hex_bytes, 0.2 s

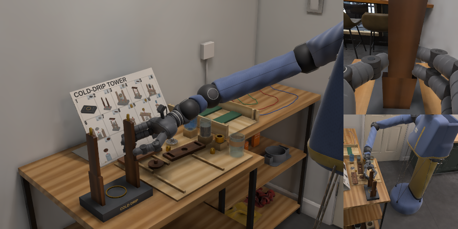R -138 616 1178, -71 21 -67, -69 -2 73, 34, tips 0 -28 176, 15 29 177, -15 28 178. Camera 1560, -1 39 92, 100 2 0

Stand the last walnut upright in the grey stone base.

8137FD7F7800800800C618006C6874800903851800913854
